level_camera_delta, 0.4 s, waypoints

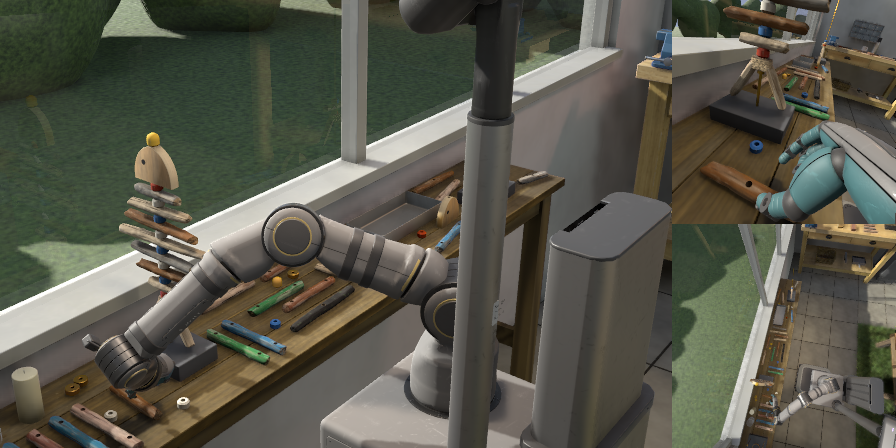R -322 907 1300, -39 85 36, 68 -1 73, 25, tips 13 14 104, 13 65 105, 6 36 62. Base. Camera 957, 0 42 91, 100 0 0

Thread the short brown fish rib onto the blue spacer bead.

R487515507499500500501t500499500i500501500m500500500 B500500500
